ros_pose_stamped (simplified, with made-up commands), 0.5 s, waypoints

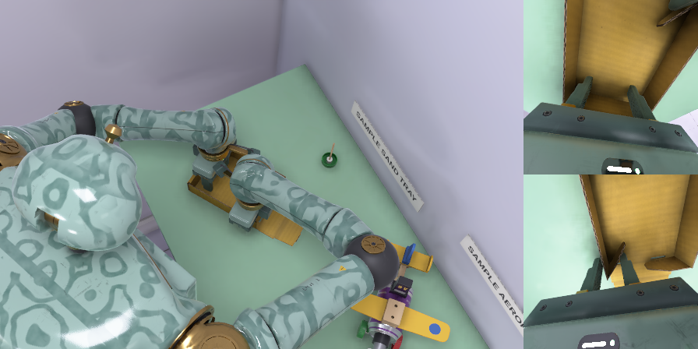R 367 -47 24, 1 0 -100, 98 21 1, 32. L 403 84 14, 0 0 -100, -98 -21 0, 63. Base. Camera -59 -370 1383, 35 25 -90, 64 -77 3
right_pose: {position: {x: 0.3673, y: -0.0472, z: 0.0244}, orientation: {x: 0.630, y: 0.777, z: 0.004, w: 0.004}}
right_gripper: {position: 0.0315}
left_pose: {position: {x: 0.4026, y: 0.0844, z: 0.0140}, orientation: {x: 0.777, y: -0.629, z: 0.003, w: 0.001}}
left_gripper: {position: 0.0632}
base: {forward: 0.0000, left: 0.0000, turn_left: 0.000}

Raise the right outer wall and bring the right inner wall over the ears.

right_pose: {position: {x: 0.3668, y: -0.0431, z: 0.0246}, orientation: {x: 0.630, y: 0.776, z: 0.005, w: 0.001}}
right_gripper: {position: 0.0455}
left_pose: {position: {x: 0.4022, y: 0.0852, z: 0.0086}, orientation: {x: 0.777, y: -0.630, z: 0.003, w: -0.002}}
left_gripper: {position: 0.0633}
base: {forward: 0.0000, left: 0.0001, turn_left: 0.000}
